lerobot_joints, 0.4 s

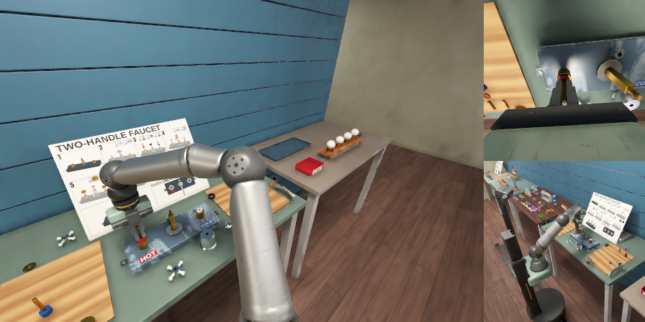R joints -144 -43 -109 93 -38 79 40, 538 92 87, -10 0 -100, 1 -100 -1, 7. Torso joints 378. Base. Camera 3 94 595, 68 -54 -49, -62 -79 0
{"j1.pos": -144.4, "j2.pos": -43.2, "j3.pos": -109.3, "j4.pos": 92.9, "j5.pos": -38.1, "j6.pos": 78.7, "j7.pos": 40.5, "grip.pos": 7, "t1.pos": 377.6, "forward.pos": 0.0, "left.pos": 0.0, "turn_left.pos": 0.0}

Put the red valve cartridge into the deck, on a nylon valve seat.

{"j1.pos": -144.7, "j2.pos": -44.0, "j3.pos": -110.1, "j4.pos": 93.9, "j5.pos": -38.9, "j6.pos": 77.3, "j7.pos": 41.0, "grip.pos": 0, "t1.pos": 377.2, "forward.pos": 0.0, "left.pos": 0.0, "turn_left.pos": 0.0}
